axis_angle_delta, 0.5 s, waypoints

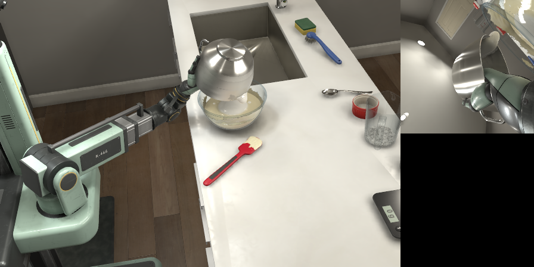R 549 307 265, 13 14 98, 98 -17 -10, 1, tips 15 43 123, 20 58 125, 5 60 124, -13 58 119. Camera 452 -1147 1150, 4 77 -64, 99 -12 -9

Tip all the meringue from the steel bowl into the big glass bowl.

position: -0.2 0.0 2.2; rotation: -0.68 -0.73 -0.01 3.2; gripper: 0.0; thumb: -0.1 2.7 -1.5; index: 0.0 -1.8 -0.8; middle: -0.1 -0.7 -0.3; ring: 0.0 -0.2 -0.1
